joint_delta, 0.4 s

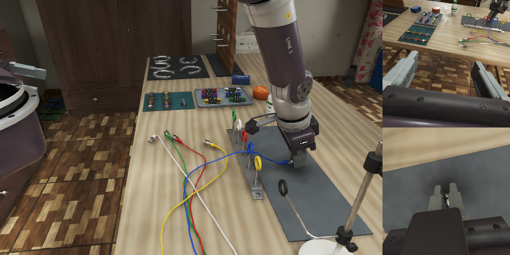R joints 24 68 15 69 1 7 26, 564 -415 29, 33 -15 -93, -75 -64 -16, 13. L joints 64 46 41 123 -92 -68 142, 302 210 175, 73 -60 -32, -66 -74 -11, 94. Torso joints 771. Camera 1 -507 423, 70 51 -51, 58 -81 -1

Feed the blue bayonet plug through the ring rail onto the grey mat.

R502518495484487498510487
